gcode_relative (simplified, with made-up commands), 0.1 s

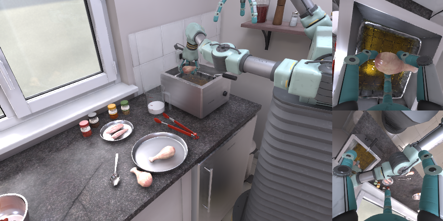R 382 32 1434, 0 0 -100, 0 100 0, 142, tips 0 -82 147, 71 41 147, -71 41 147. L 668 -120 1112, 27 -18 -94, 45 -84 30, 50, tips 0 32 146, 28 -16 146, -30 -17 146. Camera 166 945 1613, 44 -71 -55, -87 -49 -6

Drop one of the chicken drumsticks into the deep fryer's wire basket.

T2 G91 G1 X0.0 Y0.0 Z0.0 A0.0 B0.0 C0.0 S35.3
